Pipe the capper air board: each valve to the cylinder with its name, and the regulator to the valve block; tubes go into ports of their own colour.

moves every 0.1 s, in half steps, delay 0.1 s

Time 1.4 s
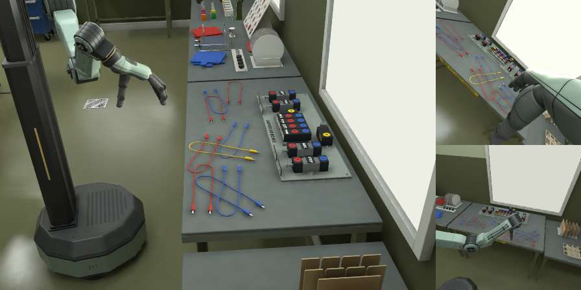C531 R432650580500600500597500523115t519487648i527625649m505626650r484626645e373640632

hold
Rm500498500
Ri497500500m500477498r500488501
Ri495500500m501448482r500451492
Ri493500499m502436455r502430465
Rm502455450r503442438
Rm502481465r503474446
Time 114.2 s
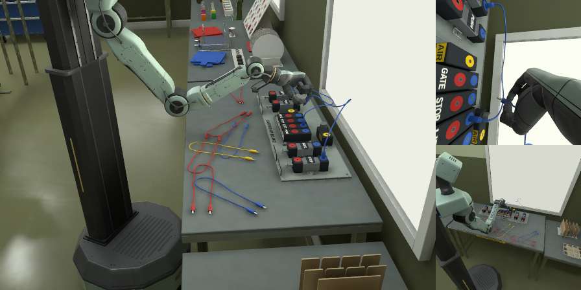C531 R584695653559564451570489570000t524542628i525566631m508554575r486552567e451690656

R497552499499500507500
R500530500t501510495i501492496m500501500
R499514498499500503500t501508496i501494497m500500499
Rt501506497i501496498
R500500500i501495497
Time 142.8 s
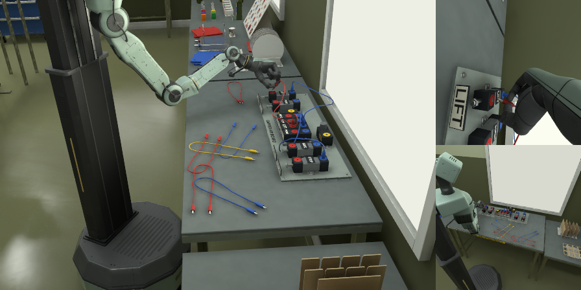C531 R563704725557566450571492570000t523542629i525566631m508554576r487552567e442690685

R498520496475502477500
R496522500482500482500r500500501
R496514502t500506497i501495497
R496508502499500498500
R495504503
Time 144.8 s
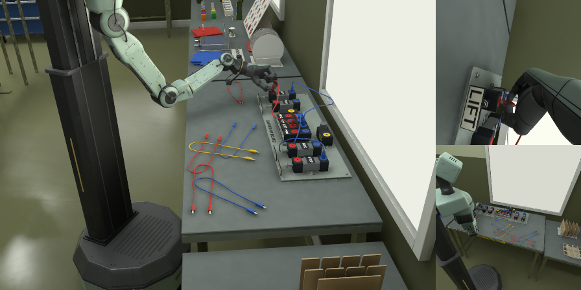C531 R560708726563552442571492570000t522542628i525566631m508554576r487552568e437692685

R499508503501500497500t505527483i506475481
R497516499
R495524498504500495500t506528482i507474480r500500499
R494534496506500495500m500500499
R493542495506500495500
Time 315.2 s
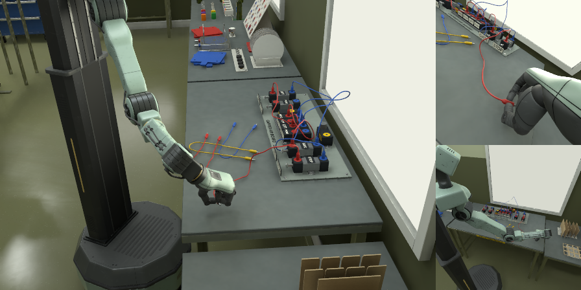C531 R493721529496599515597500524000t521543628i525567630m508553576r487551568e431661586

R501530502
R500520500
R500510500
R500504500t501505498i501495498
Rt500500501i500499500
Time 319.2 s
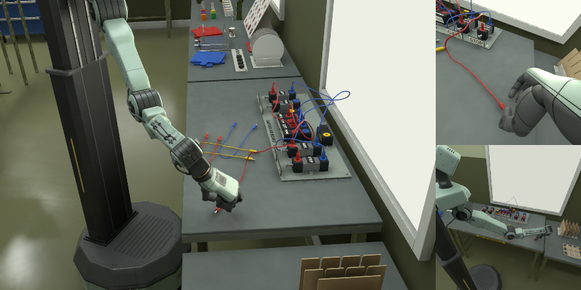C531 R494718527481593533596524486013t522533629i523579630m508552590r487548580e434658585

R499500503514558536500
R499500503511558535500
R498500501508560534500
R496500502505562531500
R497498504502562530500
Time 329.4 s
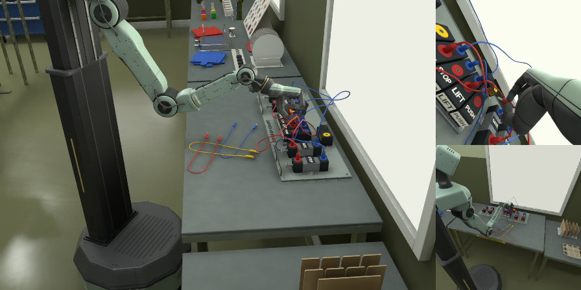C531 R571695625536581454593474526000t523542629i525566631m508554575r487552567e444685650

R497504609457454499500
R496514606463460503500
R497530573475472504500
R498542539488484504500
R498538514496492506500
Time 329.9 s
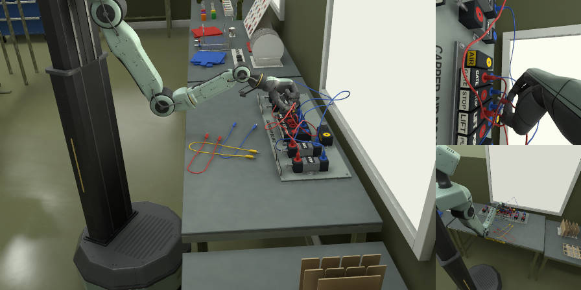C531 R571699650553565445577490563000t523542629i525566631m508554575r487552567e438688657

R500524504t504513494i503488493
Rt503509497i502492496
R500504500i500492495
Ri498491494
Rt500509496i501491495
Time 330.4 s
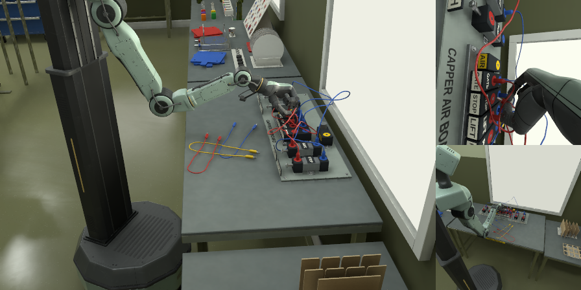C531 R571703651553566446576492565000t523542630i525566632m508554575r487552567e437688657

hold
hold
hold
R499508498488502490500
R501516497479502481500t501508496i500492495
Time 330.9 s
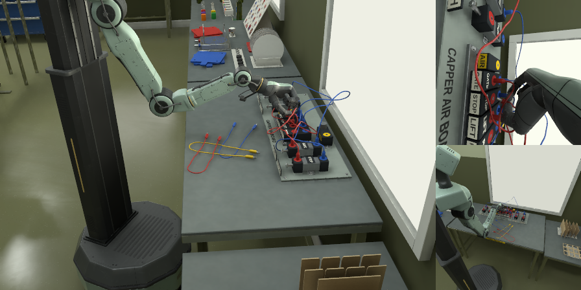C531 R571703651553564445576492565000t522542629i527566632m508554575r487552567e438688657

R498518501484502486500i500491495
R499516503t501507497i500492496
R499510503t501508496
R499504503t501507497
R496502506i501493496
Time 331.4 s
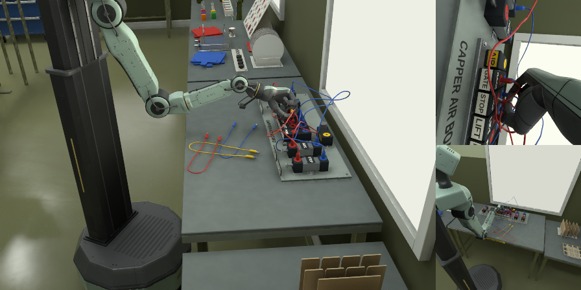C531 R571707651557555439576492564000t522542629i525566632m508554575r487552567e433690659

R497502511i501492495
R497502511t501508496i501491495
R498502510t501510495i501490494
R499502507t502511495i502489494
Rt502512494i502488493
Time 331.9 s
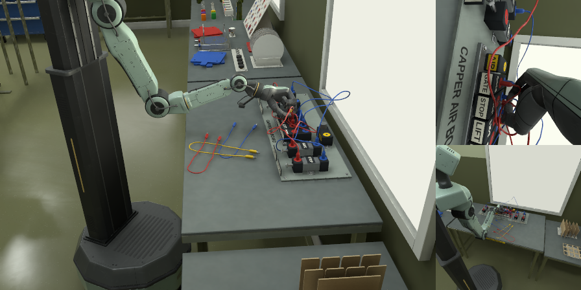C531 R571707653557555439576492565000t521542629i524566632m508554575r487552567e432690659

Rt503513493i503487492
hold
hold
hold
R496502502492500493500t504520489i499481486m500500502r500500501
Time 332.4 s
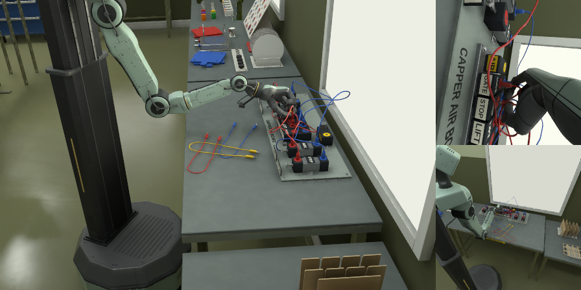C531 R571707654557555439576492565000t521542629i530566633m508554575r487552567e433690659

R494504505485500488500t506528482i501474479
R494508505490500489500t506529482i502472478m500500501
R497516504498500492500i505472477m500500499
R496526500502500495500t507529481i506471477
R496536500506498495500
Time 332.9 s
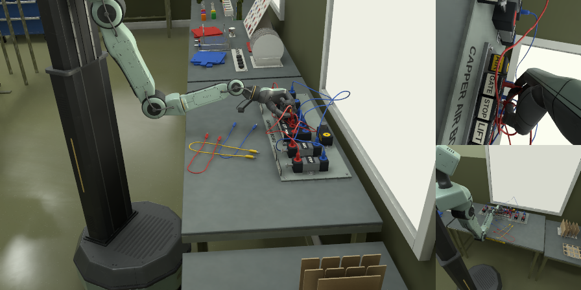C531 R570708654562546436575490565000t519543629i525566633m508554576r487552568e429691660

R496546500507500496500
R496550500504500498500
R496548500501500502500
R497540499
R501524502494500510500
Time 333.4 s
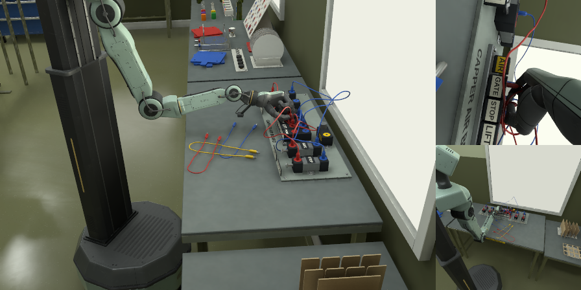C531 R570710654565545439574482565000t516544628i524567633m508554575r487552568e426692659

R504508503489500514500
R505506504
hold
hold
R502508504496502502500
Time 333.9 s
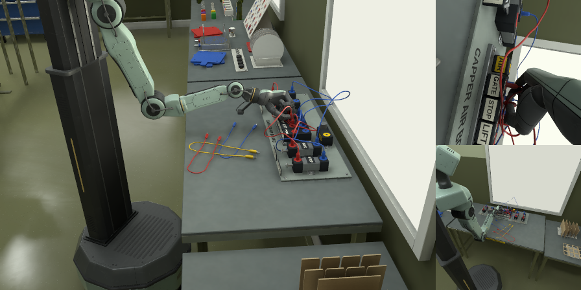C531 R570709654562547437575489566000t517544629i525566633m508554575r487552568e428692659

R502506504
R501504502r500500499
R501504502t508522487i505479483m500500503r500499502
Rt506507495i501494492m500499507r500499506
Rt505496499i499507497m500499512r500497511
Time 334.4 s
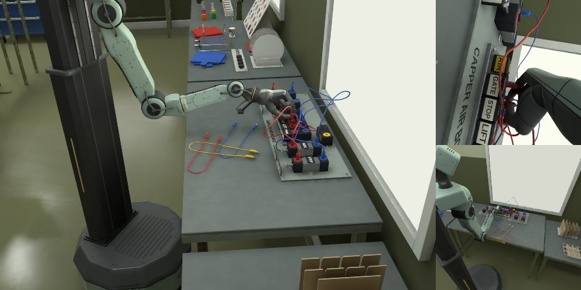C531 R570709654561547436575490565000t517543629i524566633m508553577r487551569e428692660

Rt505495500i499508498m500499511r500497508
Rt503495501i499508499m499500508r500499506
R501504502497500499500t502496501i500504500m499501505r500500502
Rt501497501i500501500m499501503
R500498500498500501500i500499501
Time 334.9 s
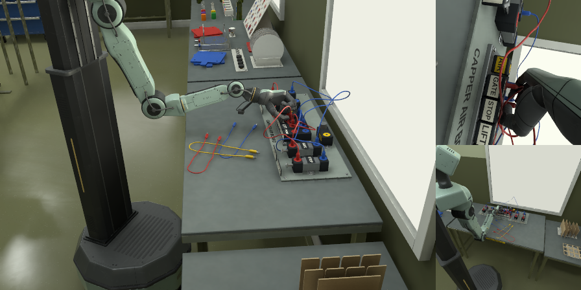C531 R570709654562547436575490565006t523539628i524575630m508552591r487549579e428692660

R505478493504500507500
R512462487507500514500i500499500
R509468491t499500500m500500499
R503488496502500504500t499502500m500500498
hold
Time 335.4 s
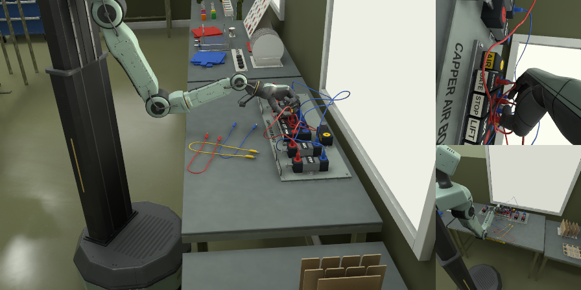C531 R571704652558553438576492565008t523537629i524575631m507553591r487549579e433690659

hold
R500500500i500498500
Rt500504500i501495500
hold
Rt500504500i500495500
Rt500503500i500495500
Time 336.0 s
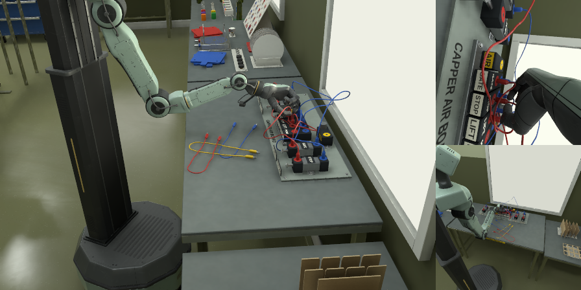C531 R571704652558553438576492565001t522541629i525570631m507553590r487549579e433690659

Rt500503499i500495500
Rt500498499i501495500
Rt500504498i501496498m500500499
Rt501512494i502489493m501500496r500500497
Rt502515493i502488492r500500496
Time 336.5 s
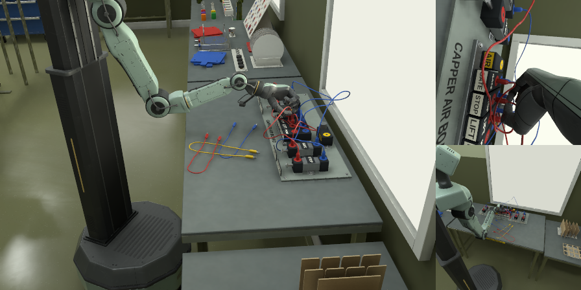C531 R571704652558553438576492565000t522542629i525565631m507553589r487549579e433690659

Rm500500496
R497506499m500500496r500500497
R495516498502500499500t501514493i500487492m500500496r500500497
R494526496504500495500t502517491i500485490m500500496r500500497
R492536497504500495500t503519489i501482488m500500496r500501497
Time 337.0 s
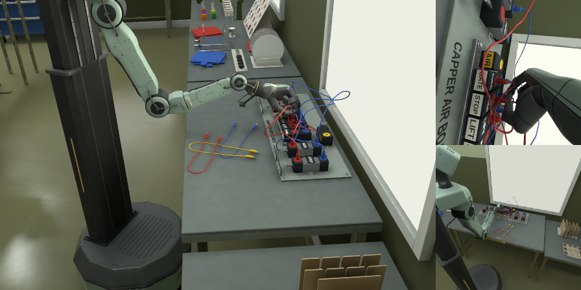C531 R571704652559553439576491565000t522546627i528564630m508553583r487549574e433690659

R494544496505500497500t505521488i504480487m500500496r500501497
R494552496506500499500t506523486i505478485m500500497r500501497
R494554496t506524485i505476483m500501497r500501497
R495550496498500505500t507523486
R498536496492500511500i505476484r500501498
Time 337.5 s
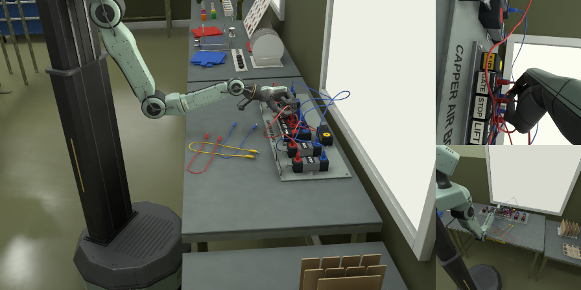C531 R571705652562552442575482564000t519549626i525565629m508553577r487550569e430691658

R502522499489500514500
R502520499492500511500
hold
hold
hold
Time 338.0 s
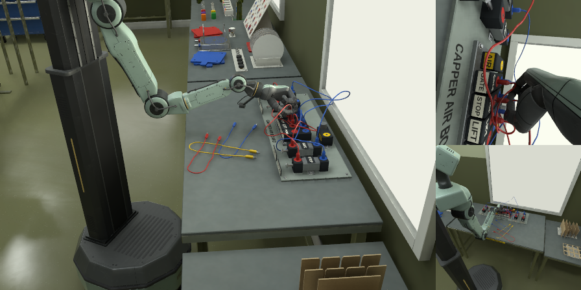C531 R571705652559553440575489565000t519549625i525564629m508554576r487551567e432691659

hold
hold
hold
R499522494
R500524491
R498530492
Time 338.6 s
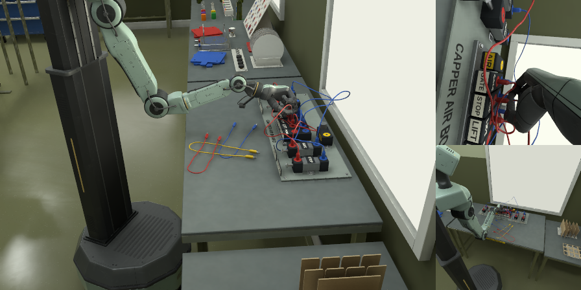C531 R571705652559553440575489565000t519550625i525564629m508554576r487551567e432690659

R496536493
R497536495
hold
hold
R498534492
